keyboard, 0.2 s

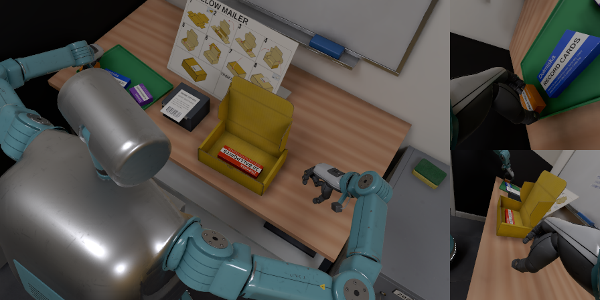R 290 1111 611, -26 97 0, -41 -11 91, 28, tips 15 17 124, 15 77 125, 7 43 74. L -423 1190 1132, -40 90 17, -39 0 -92, 55, tips 15 -12 124, 21 -82 126, 4 -83 125. Base. Camera 1991, 4 83 55, 100 -4 0

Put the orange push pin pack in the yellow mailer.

R> x1 L> d15 r26 s13 e3 x15
